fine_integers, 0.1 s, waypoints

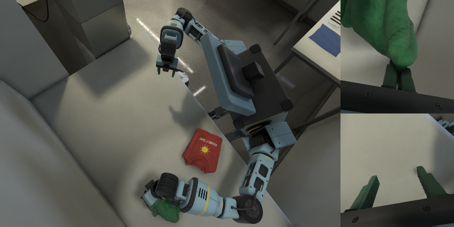R 419 -274 220, 0 0 -100, -90 44 0, 71. L 671 326 211, 41 6 -91, 81 44 39, 5. Base. Camera 639 322 1117, -18 -36 -92, -96 27 8
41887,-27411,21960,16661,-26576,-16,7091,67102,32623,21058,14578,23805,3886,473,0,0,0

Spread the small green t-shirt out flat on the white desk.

41876,-27362,22014,16626,-26601,20,7092,66872,31803,23067,14512,23011,4527,0,3,-1,0
